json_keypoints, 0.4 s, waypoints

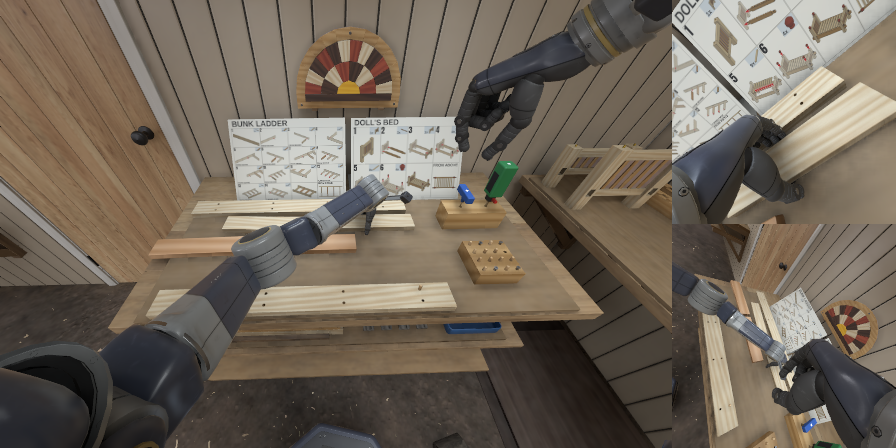R 481 -129 1253, 1 0 -100, 55 84 1, 8, tips 15 31 124, 16 64 125, 6 43 74, -10 40 66, -22 39 59. L 726 24 852, 1 0 -100, -98 -18 -1, 75, tips 15 -2 124, 21 -92 125, 4 -90 125, -12 -93 122, -28 -94 107. Base. Head 10 44. Camera 114 14 1419, 71 13 -69, 18 -98 0
{"right": {"points": [480.7, -129.7, 1373.0, 473.7, -141.0, 1252.9, 489.0, -117.7, 1253.1], "thumb": [15.0, 30.6, 124.3], "index": [15.8, 63.8, 125.3], "middle": [5.8, 43.0, 73.6], "ring": [-10.2, 40.4, 66.0], "little": [-21.7, 38.8, 59.2]}, "left": {"points": [725.0, 23.4, 971.9, 679.1, 15.2, 851.6, 772.1, 32.6, 852.1], "thumb": [14.9, -1.5, 124.4], "index": [20.9, -92.0, 125.5], "middle": [4.0, -90.3, 125.2], "ring": [-12.1, -92.8, 121.8], "little": [-27.6, -94.1, 107.4]}, "base": [0.0, 0.0, 0.000], "head": [0.181, 0.763]}

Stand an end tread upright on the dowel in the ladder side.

{"right": {"points": [481.8, -128.6, 1372.8, 474.4, -140.1, 1252.7, 490.0, -116.4, 1252.8], "thumb": [14.8, 30.5, 124.3], "index": [15.0, 63.6, 125.2], "middle": [5.7, 43.1, 73.7], "ring": [-10.3, 40.6, 65.2], "little": [-21.0, 38.8, 58.3]}, "left": {"points": [725.8, 25.6, 967.9, 683.7, 18.1, 848.0, 766.9, 33.6, 847.7], "thumb": [14.9, -6.5, 124.4], "index": [20.9, -87.0, 125.5], "middle": [3.9, -85.7, 125.1], "ring": [-12.1, -88.8, 121.8], "little": [-27.6, -90.1, 109.4]}, "base": [-0.1, -0.3, -0.001]}
